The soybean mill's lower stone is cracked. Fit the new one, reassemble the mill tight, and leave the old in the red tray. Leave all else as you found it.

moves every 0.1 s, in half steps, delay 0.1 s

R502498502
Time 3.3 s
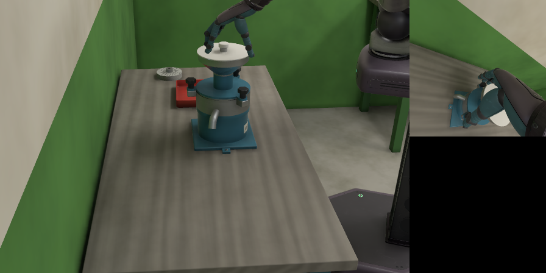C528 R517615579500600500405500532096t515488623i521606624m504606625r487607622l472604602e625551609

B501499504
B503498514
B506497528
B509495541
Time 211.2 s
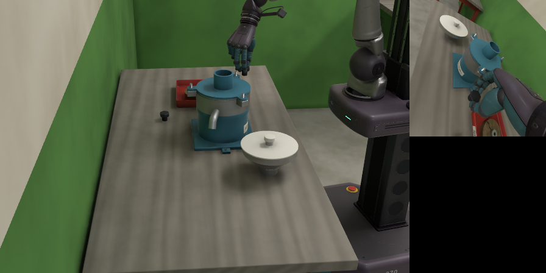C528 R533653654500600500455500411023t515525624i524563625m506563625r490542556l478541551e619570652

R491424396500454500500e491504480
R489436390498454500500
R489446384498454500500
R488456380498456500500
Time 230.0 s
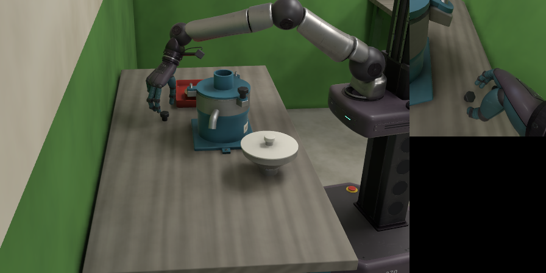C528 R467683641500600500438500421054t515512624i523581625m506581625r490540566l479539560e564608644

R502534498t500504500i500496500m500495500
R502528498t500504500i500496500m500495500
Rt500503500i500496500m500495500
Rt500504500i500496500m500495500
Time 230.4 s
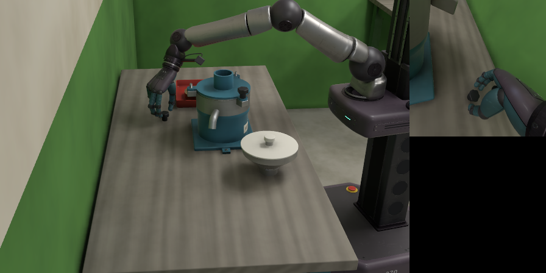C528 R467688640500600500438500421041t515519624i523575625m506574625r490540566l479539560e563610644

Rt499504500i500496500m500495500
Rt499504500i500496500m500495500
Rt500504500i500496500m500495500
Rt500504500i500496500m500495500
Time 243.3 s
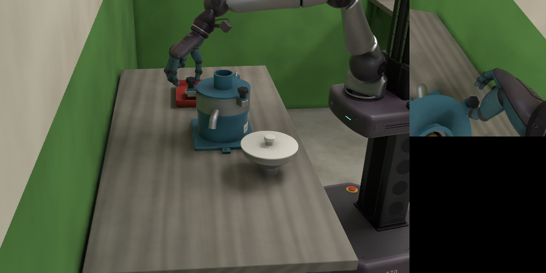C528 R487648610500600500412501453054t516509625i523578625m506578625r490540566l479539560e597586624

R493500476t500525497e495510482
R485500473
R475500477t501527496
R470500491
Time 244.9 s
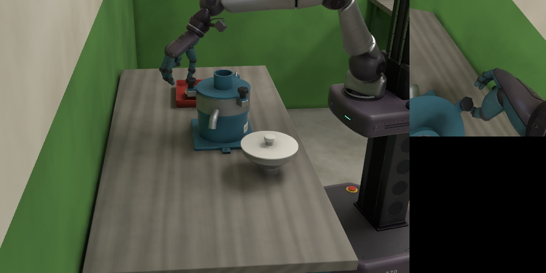C528 R484648612500600500412500453052t508511624i523578625m506578625r490540566l479539560e595587624

R505500474t507500500
R495500476t505505500
R485500483t503507500
R479498489t501510500
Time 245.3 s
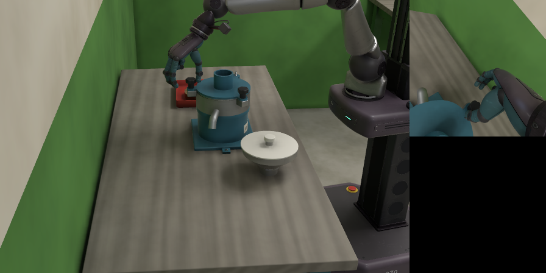C528 R486648607500600500412500453061t517502624i523578625m506578625r490540566l479539560e596587622

R473498489t498511500
R469498481t496513500
R489498478t493513500
R523498483t494509500e519496487
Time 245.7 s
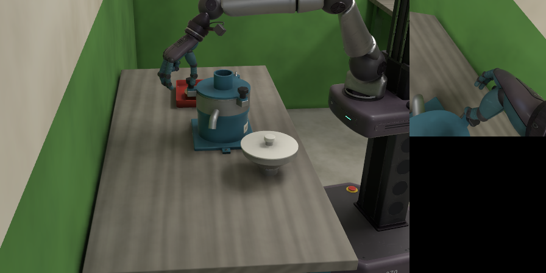C528 R482648603500600500412500453052t520512624i523578625m506578625r490540566l479539560e593590621

R550496500t498501500
R559496523t500498500
R546496548t500497500
R529498565t500498500
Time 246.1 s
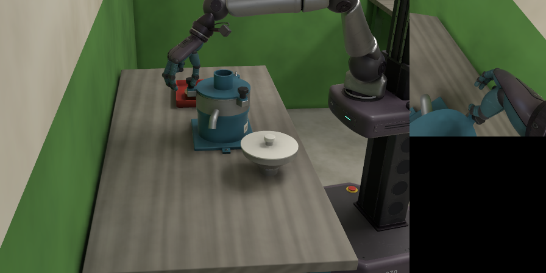C528 R487648603500600500412500453046t515517624i523578625m506578625r490540566l479539560e598587620

R515498557
R508498536
R505498516
hold
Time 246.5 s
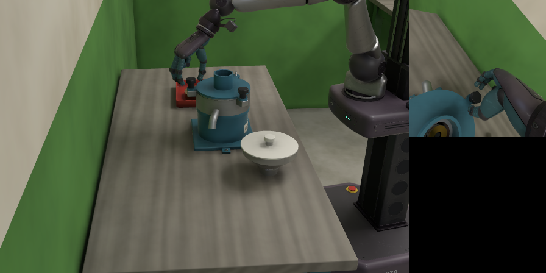C528 R490648612500600500412500453047t515516624i523578625m506578625r490540566l479539560e601583625

hold
R500498502
hold
Rt500495500i500505500m500505500
hold
R502496502
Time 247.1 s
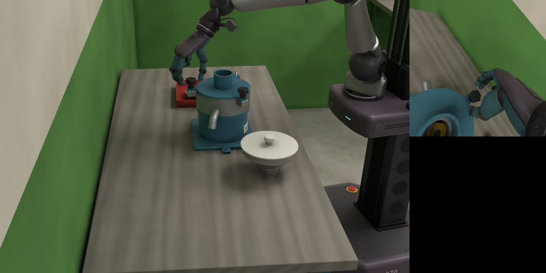C528 R491648612500600500412500453053t515513624i523581625m507581625r490540566l479539560e601583625

Rm500501500
R502490502
R502472504
R509456514
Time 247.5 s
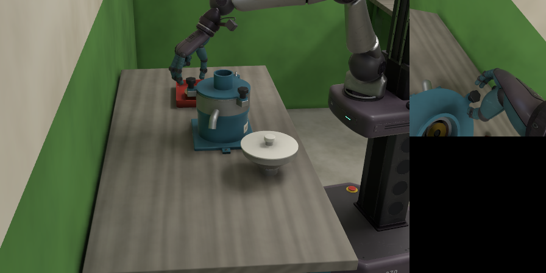C528 R491647612500600500412500453057t515511624i523583625m507583625r490540566l479539560e601583625

R524452537500502500500
R539462564e535474524
R556486590500504500500
R567508605500504500500
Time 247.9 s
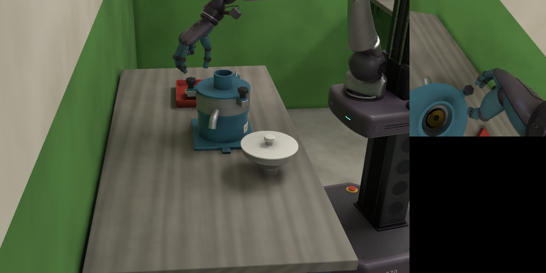C528 R495640619500600500411500454057t515511624i523583625m507583625r490540566l479539560e604580628

R571526613500506500500
R573536615500506498500
R571544613500506498500
R571550611500506500500
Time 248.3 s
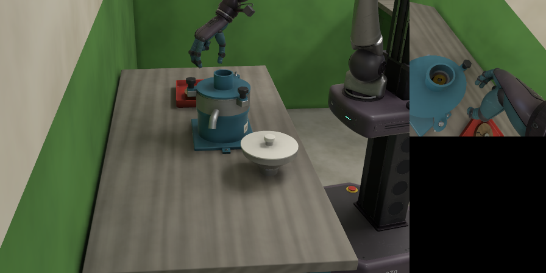C528 R506644638500600500410500457057t515511624i523583625m507583625r490540566l479539560e613574637

R569556609500506500500e530484541
R569560607500506500500e522488535
R567564605500506498500
R567568605502506500500
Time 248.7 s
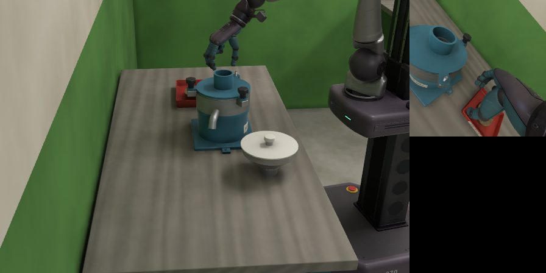C528 R517654657500600500408500460057t515511624i523583625m507583625r490540566l479539560e619571645

R565572601500506500500
R563578597500506500500
R556586590500506500500
R550588576
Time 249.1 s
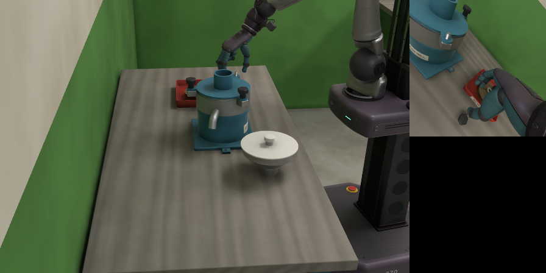C528 R528667675500600499407500464057t515511624i523583625m507583625r490540566l479539560e618570650

R537584556502504500500
R524570535e442518501
R513544515
R506520506
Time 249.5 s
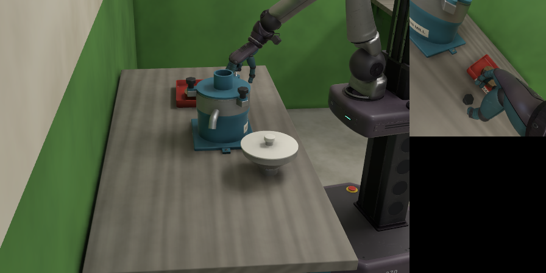C528 R533681684500600500406500466057t515511624i523583625m507583625r490540566l479539560e608573651

hold
hold
hold
R500514500t500506500i500494500m500495500
R500528500
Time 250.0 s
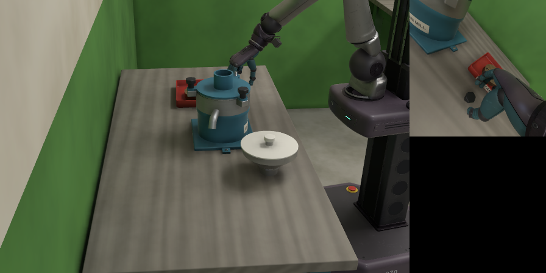C528 R534683685500600500406500466057t515511624i523583625m507583625r490540566l479539560e606574650

R500536502m500495500
R500534502t500504500i500496500m500495500
R500522502t500504500i500496500m500495500
Ri500496500m500495500
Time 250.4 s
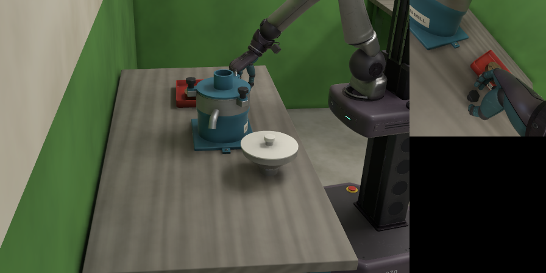C528 R533688685500600500406500466043t515518624i523576625m506575625r490540566l479539560e601575651

Rt500504500i500496500m500495500
Rt500504500i500496500m500495500
Rt500504500m500495500
Rt500504500i500497500m500495500
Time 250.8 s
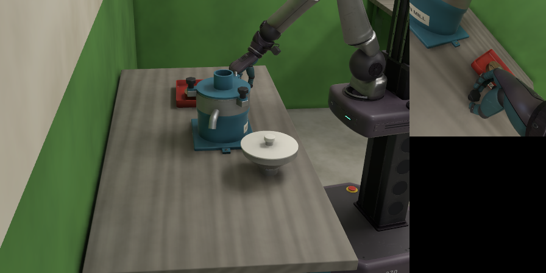C528 R533689685500600500406500466032t515522624i523570625m506569625r490540566l479539560e600576651

Rt500504500i500497500m500495500
Rt500504500i500497500m500495500
Rt500499500i500497501m500501500
Ri500497501
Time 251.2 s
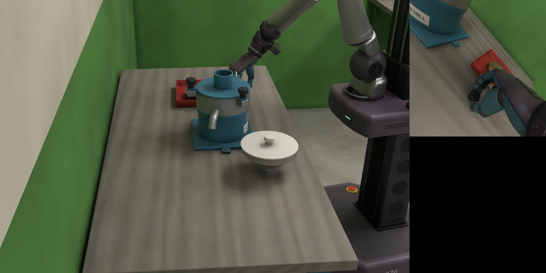C528 R533689685500600500406500466027t515524625i523567625m507565626r490540566l479539560e600576651

Ri500495500
Rt501510498i500497499m500495499r500500499l500500499
Rt502518496i499496498m499491497r500500497l500500497
Rt502519496i499495498l501500497
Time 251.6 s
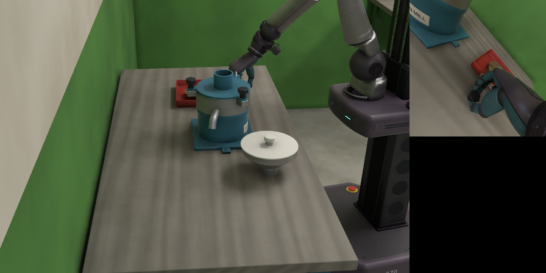C528 R533689685500600500406500466026t515525624i524565626m506565625r490540566l479539559e600576651

Rt501516496i499493497m500492497r500500497
Rr500500497l501501497
R502486500i499492498r500500497
R502464498500498500500r500500497l500500498
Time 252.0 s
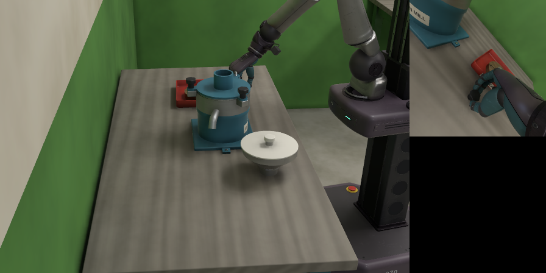C528 R533689685500600500406500466024t515526624i524566625m507565625r490540561l479539555e600576651

R499436486500490500500r500501497l500500498
R494412466500478500500
R489396442500468500500
R487390427500458500500r500501498l500501498
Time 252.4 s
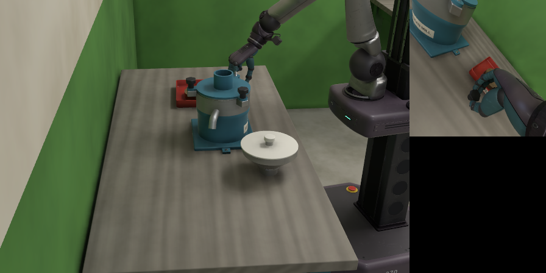C528 R533678681500600500409500458024t515526624i524566625m507565625r490540558l479540553e607573651

R486392415500452500500e558486499
R484396409498448498500
R484400403498446498500r499501499l500501499
R483404401500446500500t501517496i499491498m499491497
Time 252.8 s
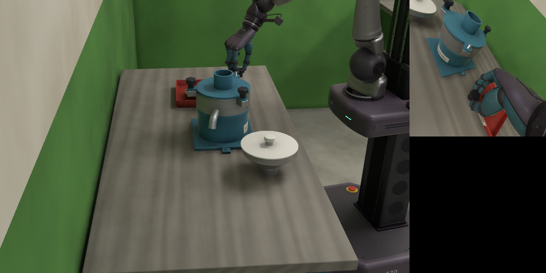C528 R530659666500600500425500434024t515526624i524566625m507565625r490541557l479541551e619570651

R483408397500446500500t501519494i499490497m499490496r499502499
R481414395498450500500t502521494i498489497m499489496
R481430399498456500500
R484450409498466500500
